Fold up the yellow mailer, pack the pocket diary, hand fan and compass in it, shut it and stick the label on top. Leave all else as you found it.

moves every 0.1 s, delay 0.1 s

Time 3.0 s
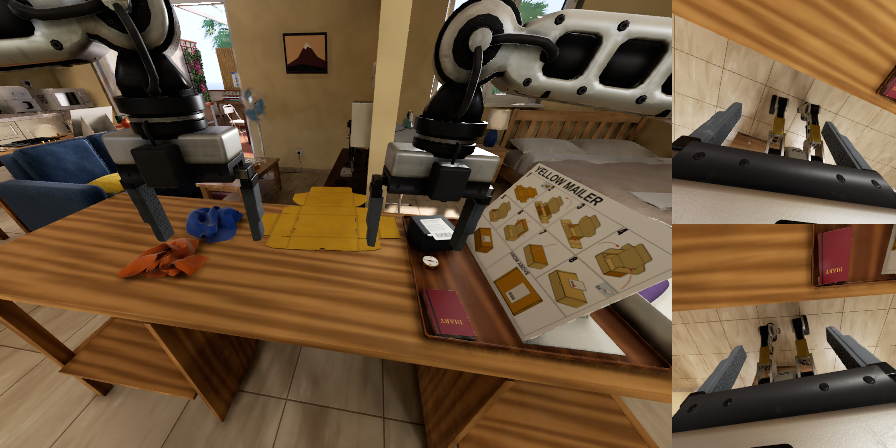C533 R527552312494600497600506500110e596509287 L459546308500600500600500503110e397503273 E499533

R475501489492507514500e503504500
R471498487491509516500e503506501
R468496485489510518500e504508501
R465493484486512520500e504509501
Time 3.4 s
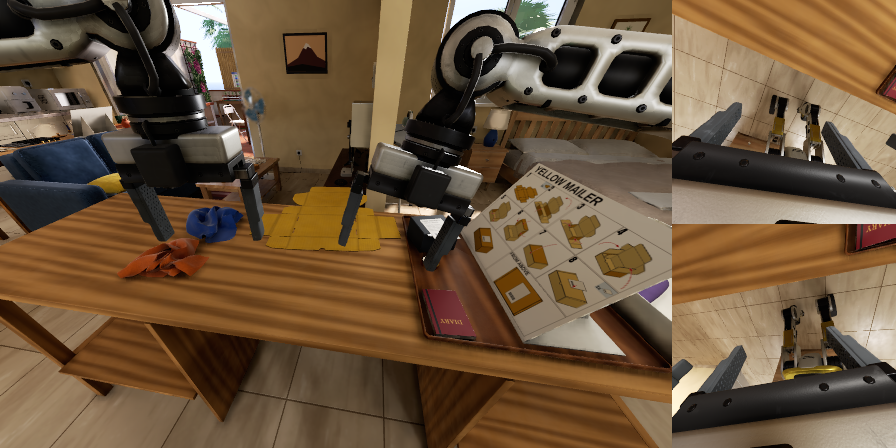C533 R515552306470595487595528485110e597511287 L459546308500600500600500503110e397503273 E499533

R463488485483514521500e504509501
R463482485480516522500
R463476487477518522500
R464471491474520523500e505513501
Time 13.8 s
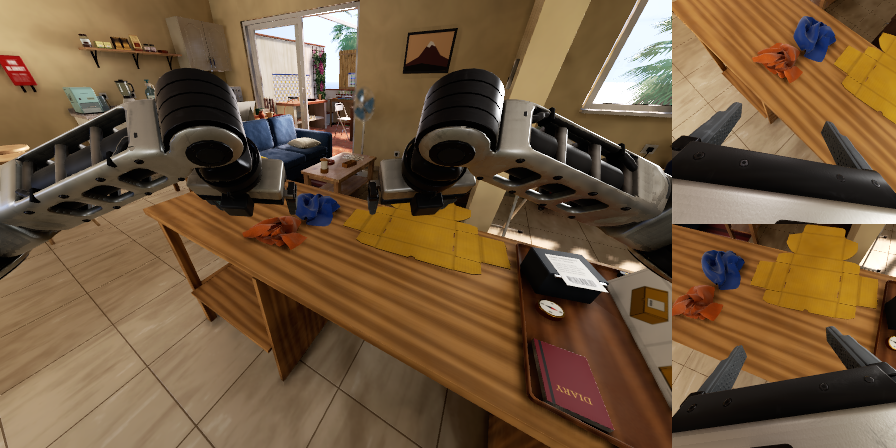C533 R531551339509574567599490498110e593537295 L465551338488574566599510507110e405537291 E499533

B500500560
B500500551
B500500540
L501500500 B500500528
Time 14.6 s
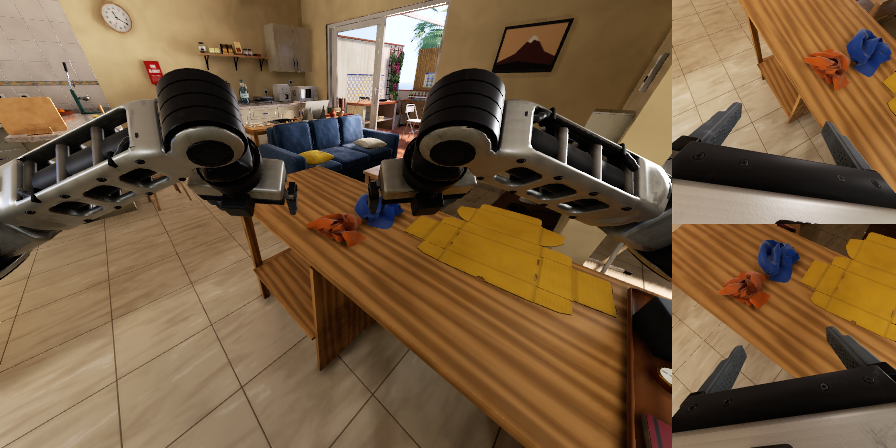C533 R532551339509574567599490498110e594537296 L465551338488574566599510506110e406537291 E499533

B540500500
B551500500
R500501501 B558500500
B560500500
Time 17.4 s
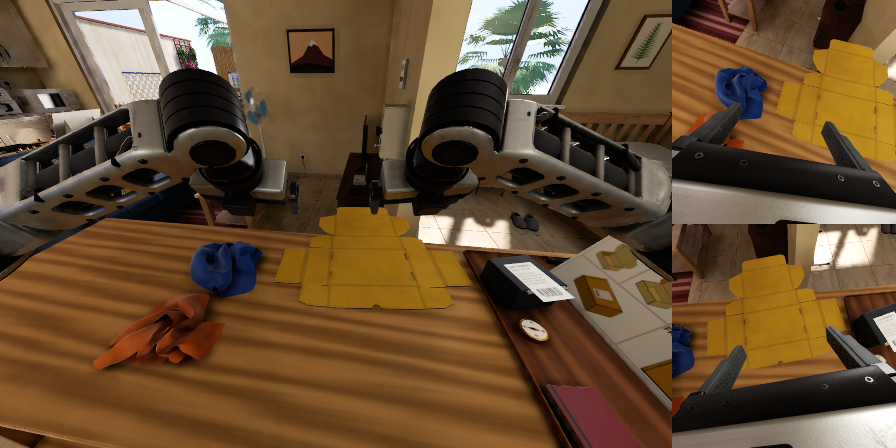C533 R532551339509574567599490498110e594537295 L466551338489574566599510506110e406537291 E499533

B507500463
R499500500 L499500500 B505500474
B502500485
L498500499500500500500
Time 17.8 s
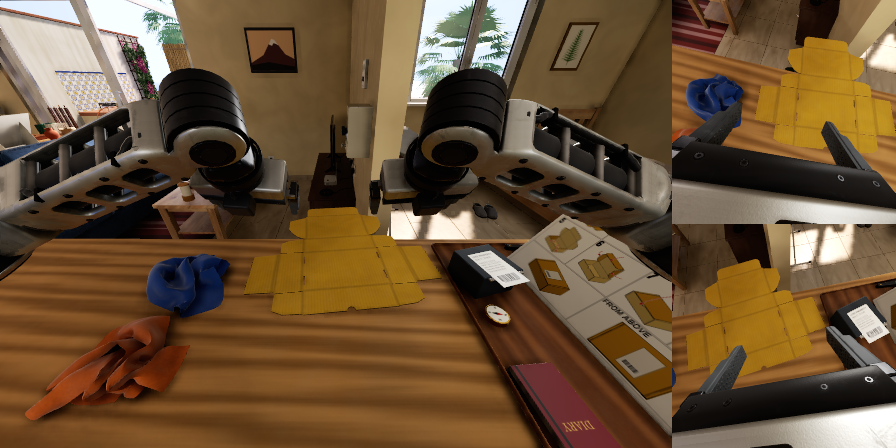C533 R532551339509574567599490498110e593537295 L465551338489574566599510506110e405537291 E499533

hold
R499500500
hold
hold
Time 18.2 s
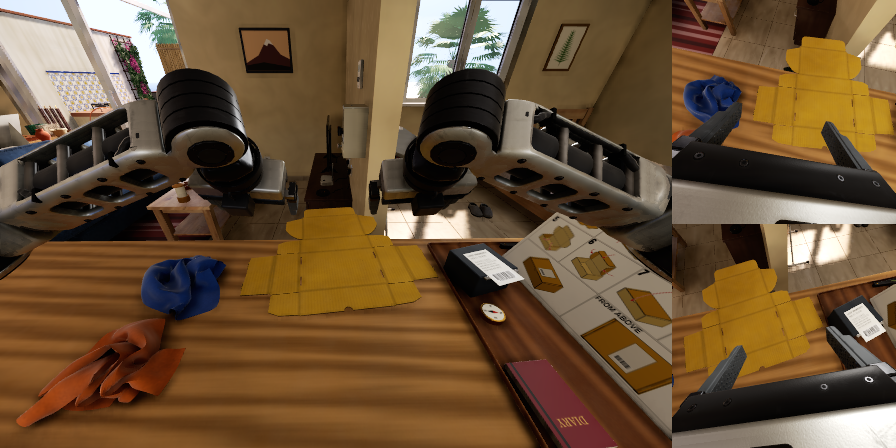C533 R532551339509574567599490498110e593537295 L465551338488574566599510506110e405537291 E499533

hold
E507512
E519531
E528547
E527544
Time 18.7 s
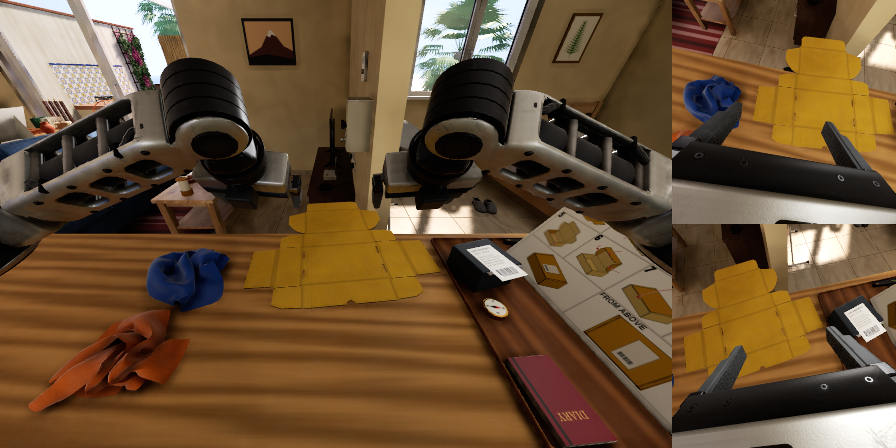C536 R534550339511574567599490495110e595536293 L468550339490574567599510503110e407536293 E501535

hold
hold
hold
hold
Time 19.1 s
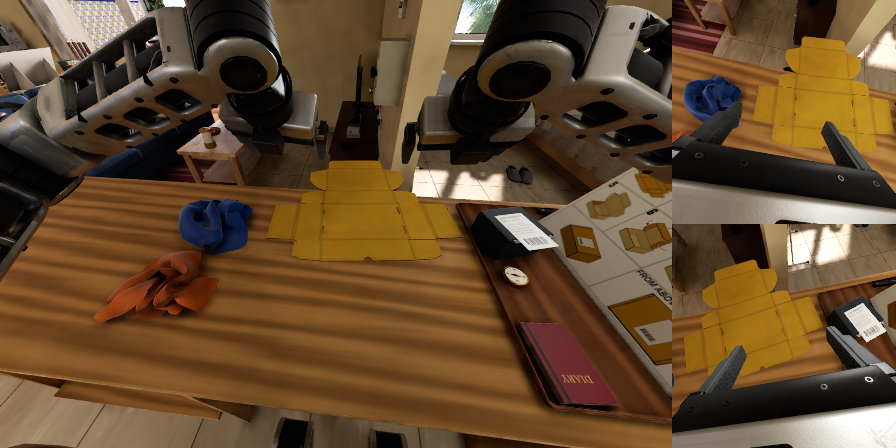C544 R544547336517574565599490486110e600533286 L478547343496574567599510495110e413533302 E506544

hold
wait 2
R510515519500499500483e509499493 L493518519500499500480e491499494
R519530537500498500465e514505489 L487536539500497500460e487508493
R524537545499498500500 L483544548499497500500e489517494
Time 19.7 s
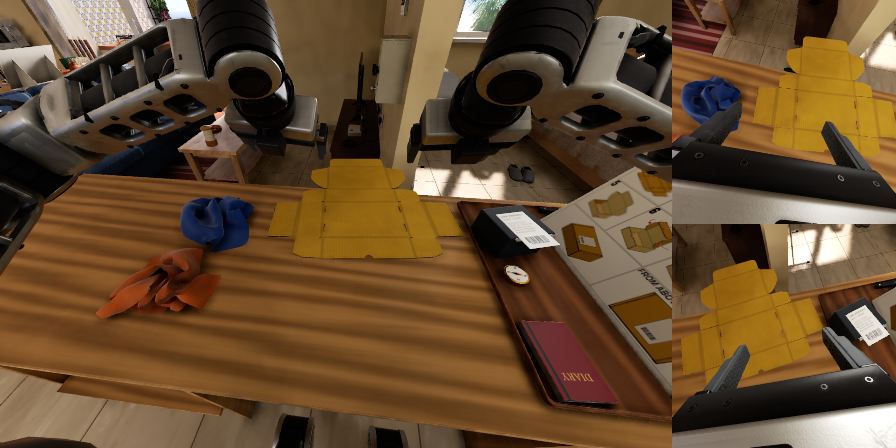C544 R546549339517574565599490487100e602532285 L478549346496574567599510495110e412532302 E506544

R523537545499497500483 L484545546499497501468e496520497
R524537544500497500500 L483545545500497501500e499519498
R524538544501497500483 L484546545500497500480e502519499
R523540544500498499500 L485547544500497500500e507519501
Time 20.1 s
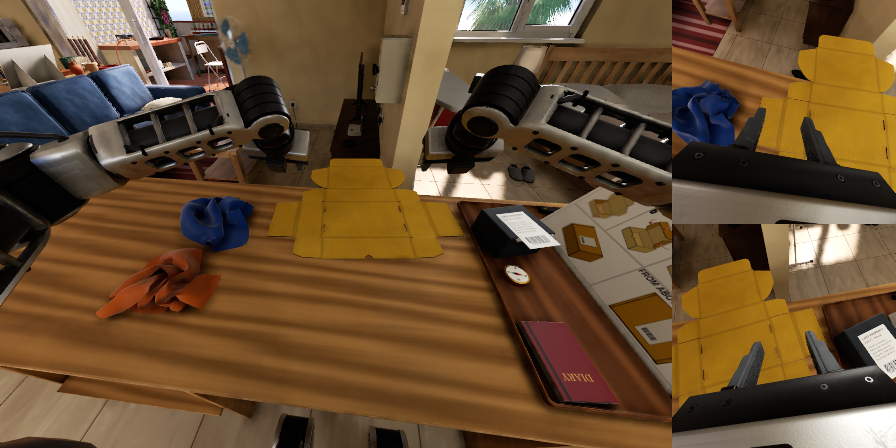C545 R556564358514575565599489490058e605538282 L470568365492575566599511500049e410540301 E506544

R522540544500498499482 L486547543500497501481e511519502
R522540543500497500500 L486549542500497501500e515518503
R521540542500497500486 L486550541500498500491e519519504
R520542540500497500500 L488553537501498500500e523520504
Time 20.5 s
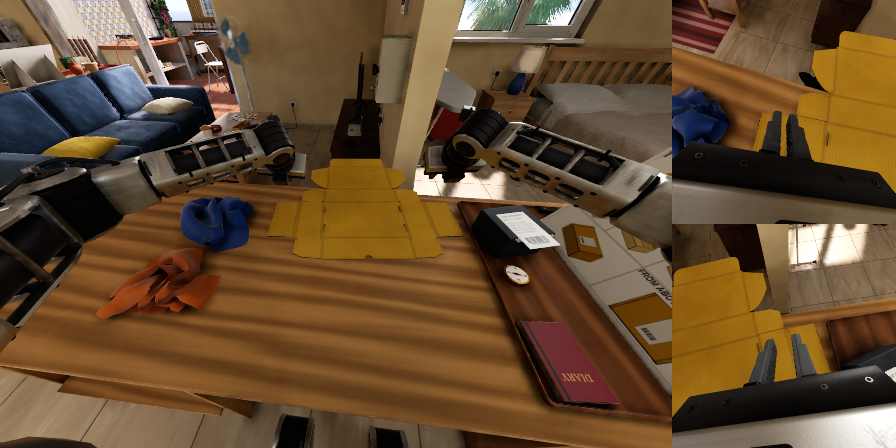C545 R566583379512575565599489494010e601545284 L463591386488575565599512505000e415548302 E506544

R518544538500498500494 L491552530
R515542533501498499500 L496533517
R510540526 L498512506
R507532519
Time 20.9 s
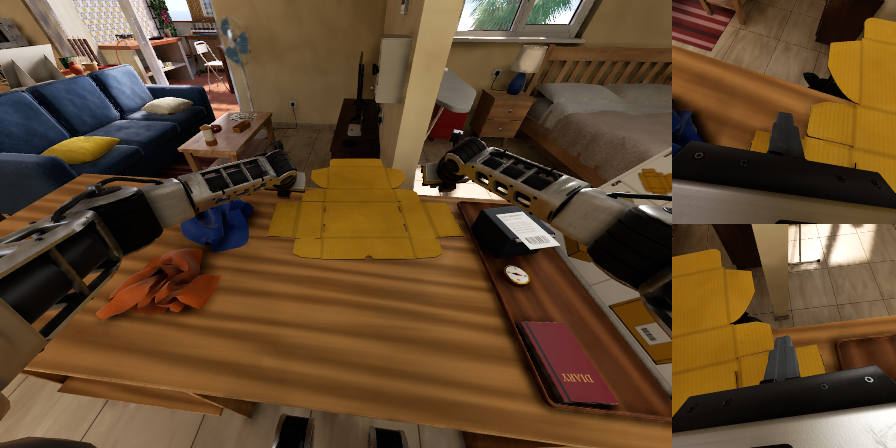C545 R573602395511575565599488497000e590551290 L460608396487575565599512506000e424555303 E506544

R504518510
hold
hold
hold
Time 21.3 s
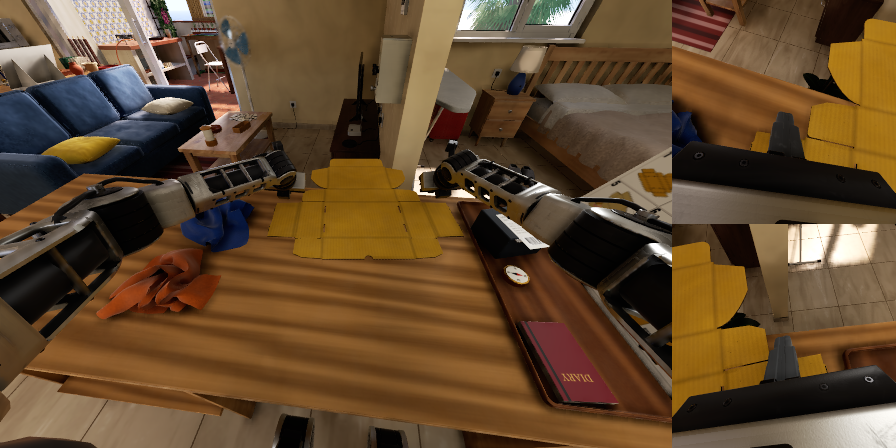C545 R574608398511575565599488497000e581554293 L460608396487575565599512506000e424556303 E506544

R504511498 L504511498
R507520496 L508520497
R506520497 L507520497
R502513498 L502512499
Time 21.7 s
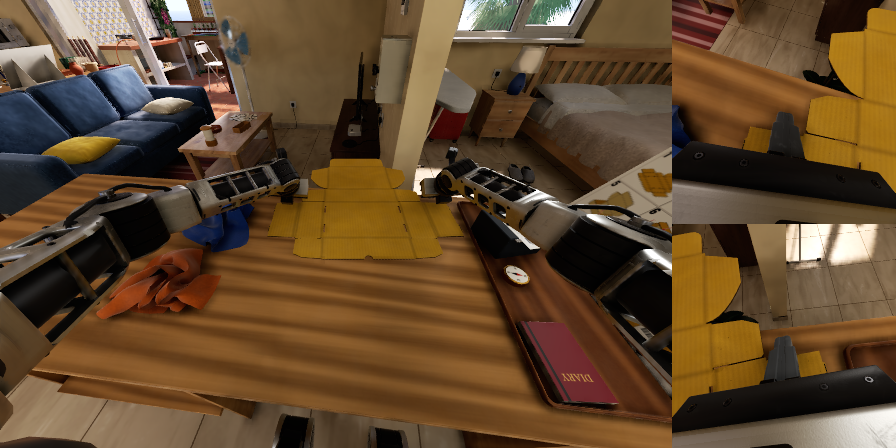C545 R576614397511575565599488497000e581556292 L462614395487575565599512506000e426558303 E506544

R499506499 L500506499
hold
hold
R500501499 L500501499
R500500496 L500500496499500500500
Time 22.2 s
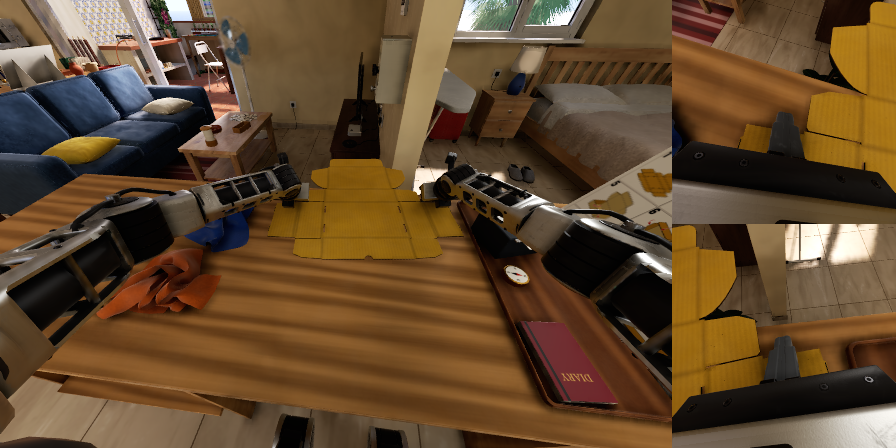C545 R577616397511575566599488497000e581558292 L462616395487574565599512506000e427559303 E506544

R499500487498501500500 L499500488498500501500
R498500477497502500500 L498500480497500501500
R497501471496502499500e529498486 L496501475496500501500
R497502468495501499500 L496501473495501501500e481496495
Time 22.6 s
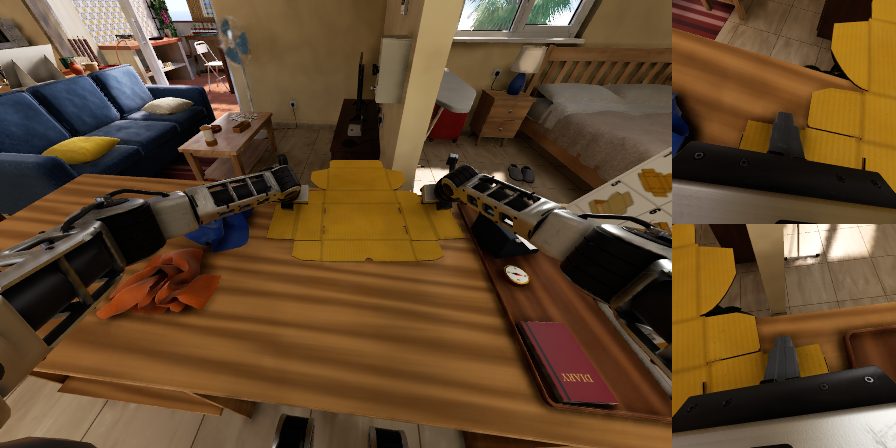C545 R576615392512576564599488496000e587559289 L462615390487576564599513506000e423559302 E506544

R497501466494502499500 L496501471494501501500
R497501462493502499500 L496501468494500501500
R496501460493502499500 L496501465493500501500
R495501458493502499500 L495501464493501502500
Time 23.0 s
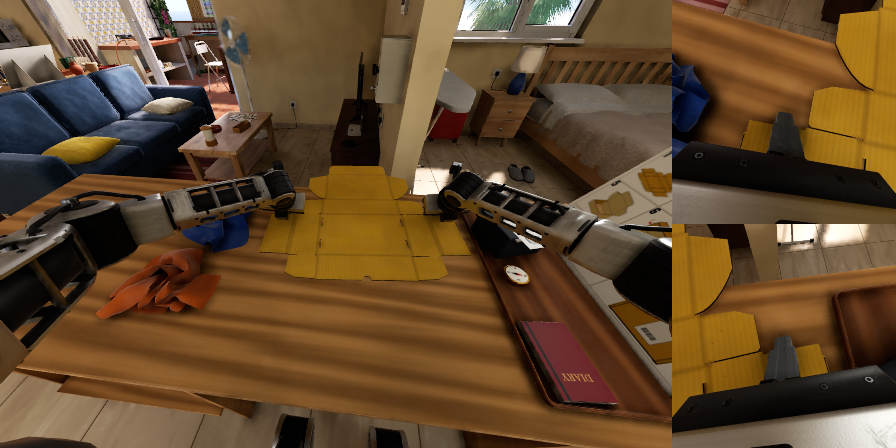C545 R575615377515580558599485495000e599557282 L460615378486580558599514504000e415558299 E506544

R495501456493503499500 L495501463493501502500
R495501455492503499500 L495501462493500502500e484496492
R495501455492503499500 L495501461493500502500e485495493
R495501454492503499500 L495501460492500502500
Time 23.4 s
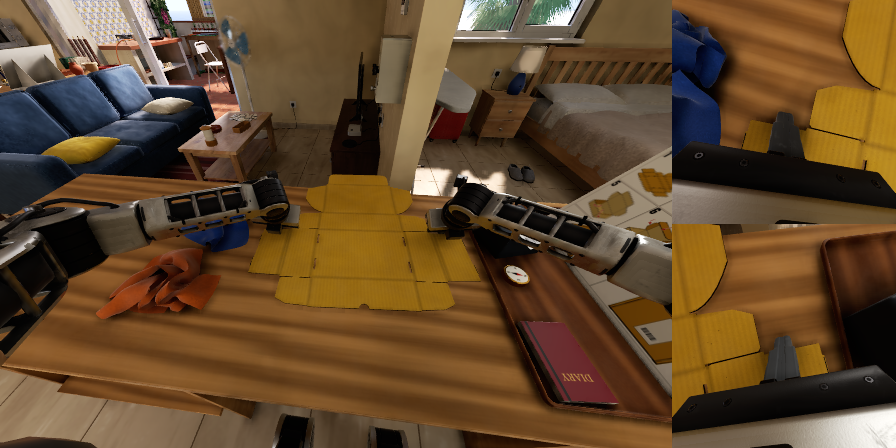C545 R573616358519585549598483492000e607557275 L459616362485585550599517501000e408557295 E506544

R495501454492503499500e513496487 L495501460492501502500
R495501454493502499500e512495487 L495501461493501502500
R495501455493502499500e510497488 L495501462494500502500
R495501457493503499500 L496501463493500502500
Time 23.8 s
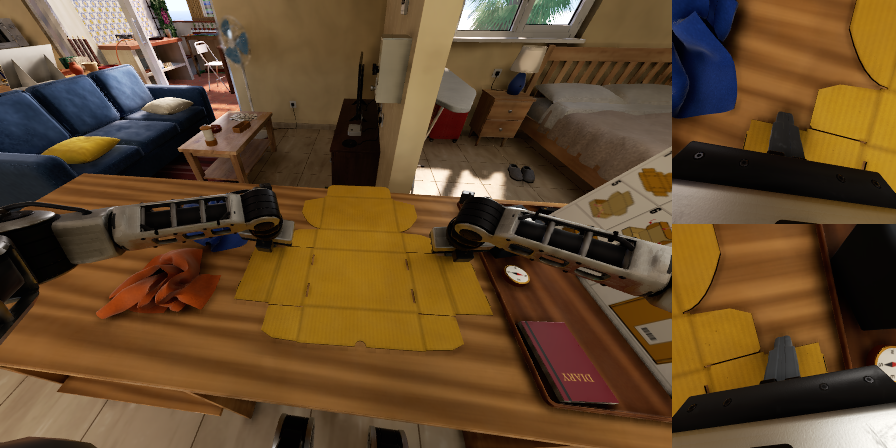C545 R571616338522590539598480491000e612556269 L457616344483590541598519498000e402556291 E506544

R495501460493503500500 L496501465493500502500
R496501462493502500500 L496501467494500502500
R496501464494502499500 L496501469494501502500
R496501467494502499500 L497501472495501502500
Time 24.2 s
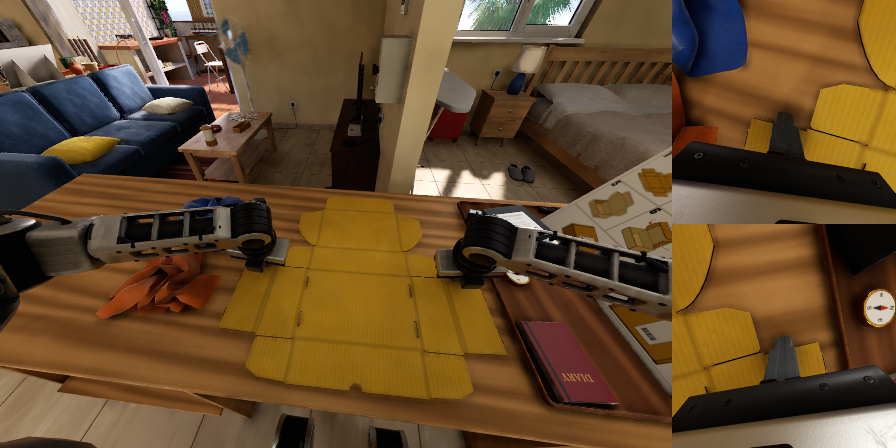C545 R570616322524592530597479489000e616556265 L455616331481592533598522497000e398557288 E506544

R497501472495502500500 L498501476496500501500
R498499477496501500500 L498499480496500501500
R498488488 L498489489
R499479499e501489504 L499479500
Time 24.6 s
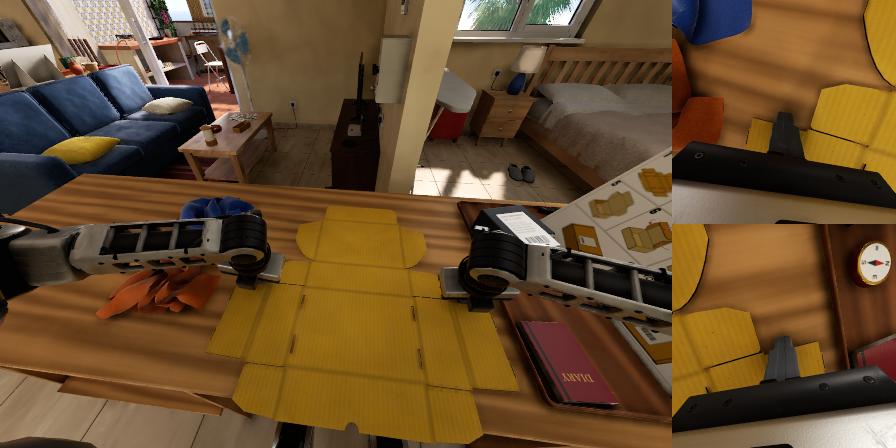C545 R568616308525594522597477488000e617556262 L454616318479594526597523494000e396557286 E506544

R501484503 L500483503
R501494501
hold
hold
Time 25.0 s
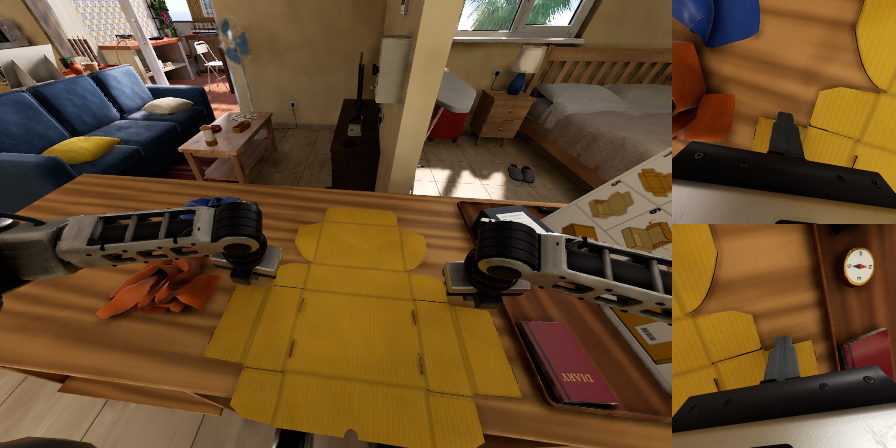C545 R568610307525594522597477488000e618553262 L454610318479594526597523494000e396555286 E506544

hold
R500496501e499497502 L501496500e501493502
R500489501e499489502 L501488500e501485502
R500481500e499482501 L500480500e500481501
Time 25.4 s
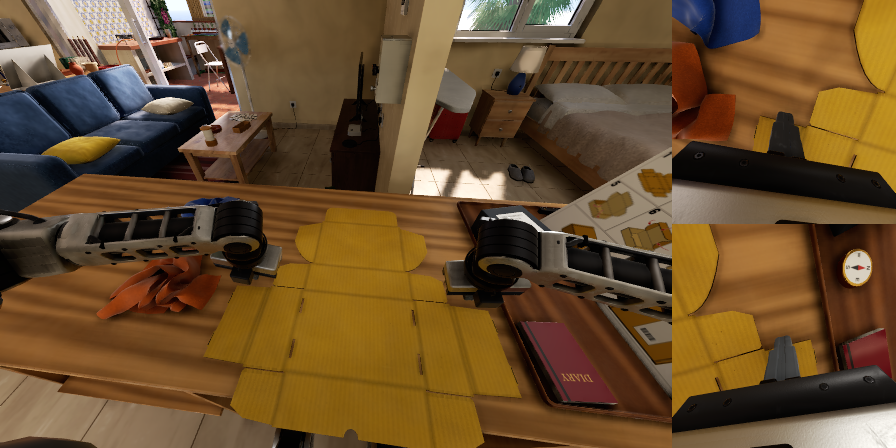C545 R568610307525594522597477488000e618553263 L454610318479594526597524494000e396554287 E506544

R500475499e500480501 L500475500e500479500
R500478500e500481501 L500479500e500481500
R500482500e499482501 L500482500e500482500
R500484500e499483500 L500484500e500483499
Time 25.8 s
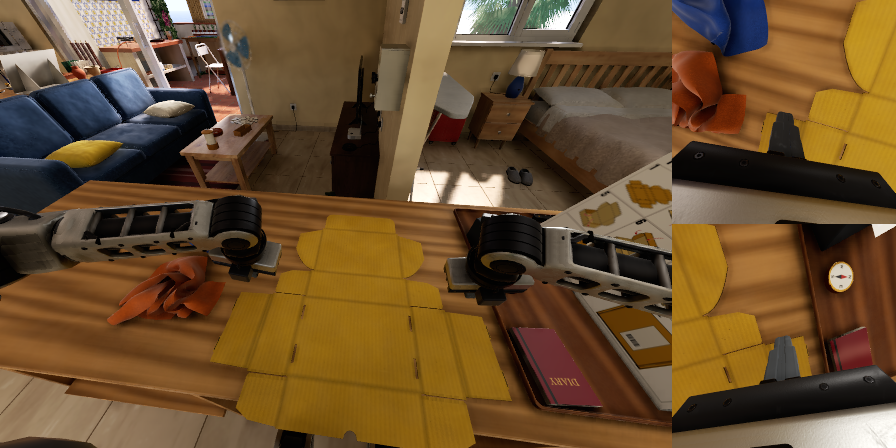C545 R568608308525594522597477488000e618553263 L454608318479594526597523494000e396554287 E506544

R500481500e499481500 L500481500e500481500
R500481500e499481501 L500481500e500481500
R500482500e499482501 L500482500e500482500
R500483500e499483500 L500482500e500482500
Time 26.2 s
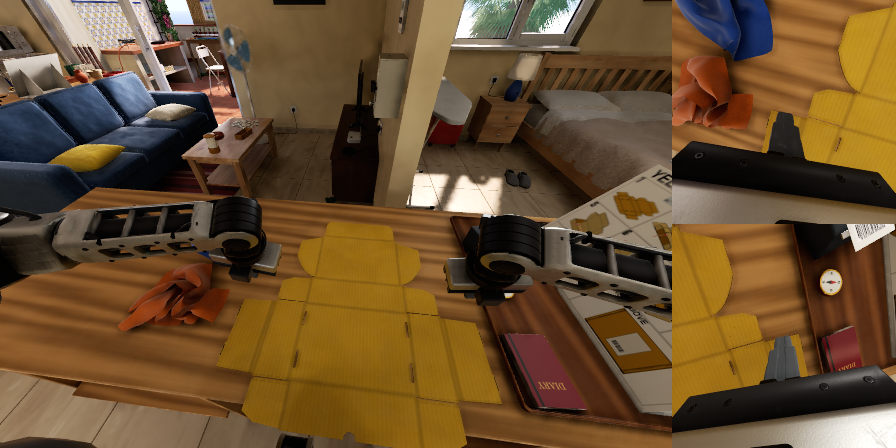C545 R568608308525594522597477488000e618553263 L454608318479594526597523494000e396554287 E506544

R500484500e499483500 L500484500e500482499
R500490500e499486500 L500491500e500486499
hold
L500500500
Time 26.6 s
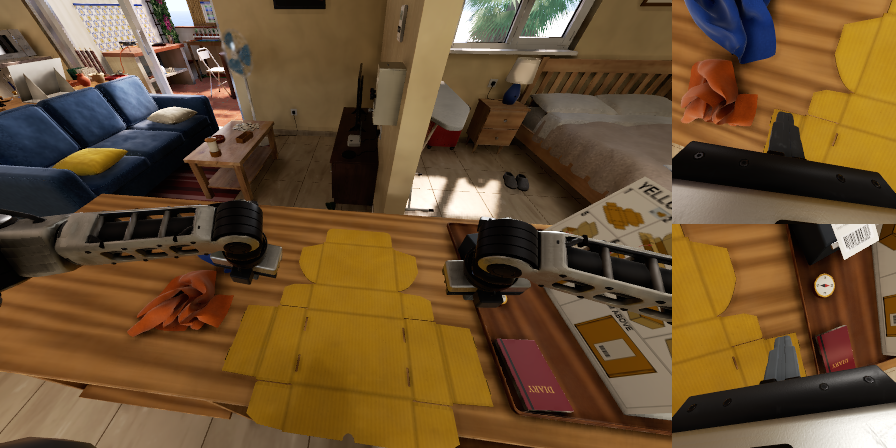C544 R568610308525594522597477488000e618554263 L454610318479594526597524494000e396554287 E506544

hold
hold
hold
B497500496
B490500482
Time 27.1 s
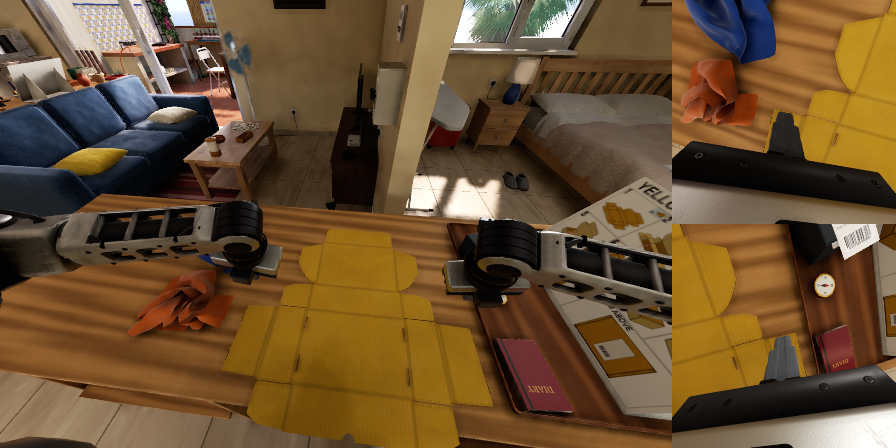C545 R568610308525594522597477488000e618553263 L454610318479594526597523494000e396554287 E506544

R501500499500501500500 B481501464
L501499499 B473501449
R501499498 B468501441
L501500500 B468502441
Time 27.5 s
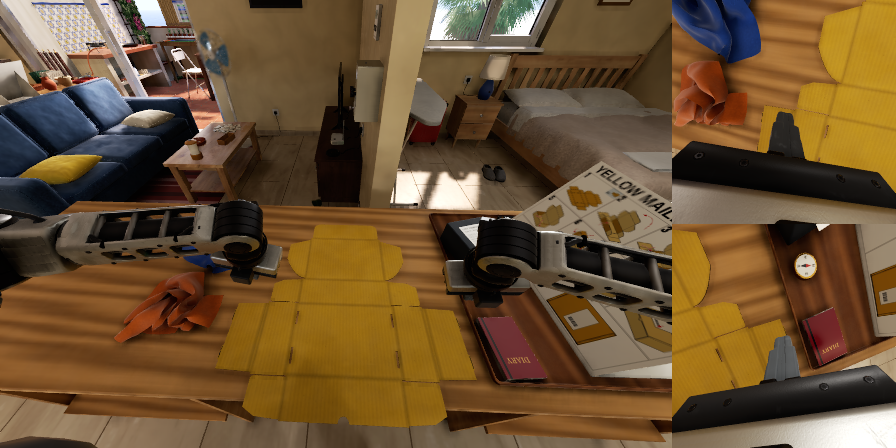C545 R568610307526594521596477488000e618553262 L454610318479594526597523494000e396554287 E506544

B471502448
B479501461
L499500501 B489500479
L499500501
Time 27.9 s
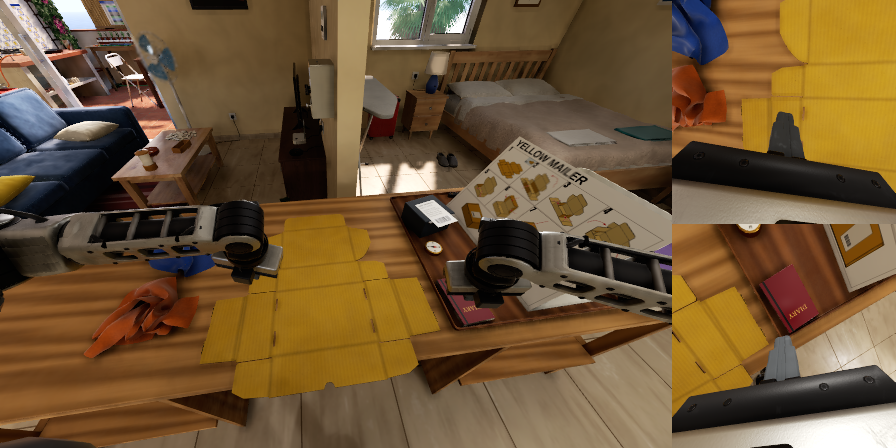C544 R568610308525594522596477488000e618553263 L454610319479594526597524494000e396554288 E506544

R499501502
hold
hold
hold
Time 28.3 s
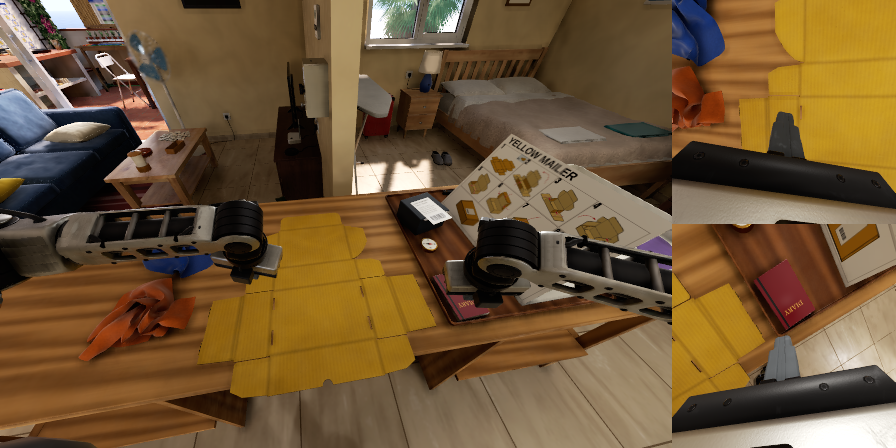C545 R568610307525594521596477488000e618553262 L454610318479594526597523494000e396554287 E506544

hold
E502502
E514511
E529522
E535526
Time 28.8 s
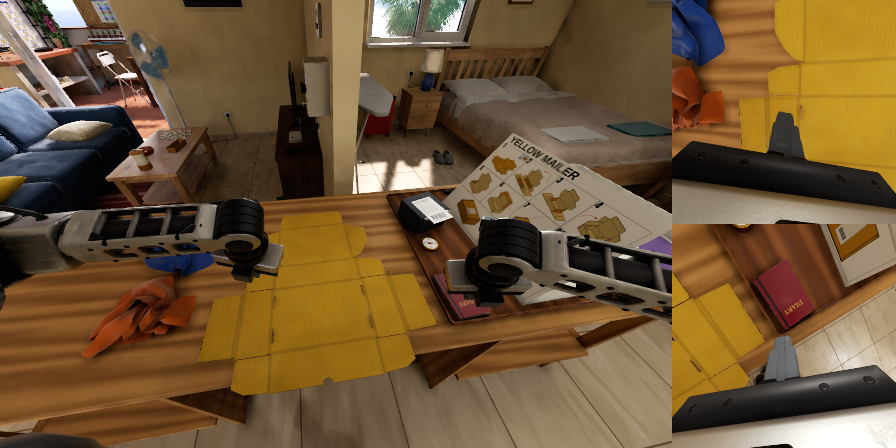C545 R569610307526594521596477486000e618553261 L455609319479594526597523492000e397554288 E507545

hold
hold
hold
hold
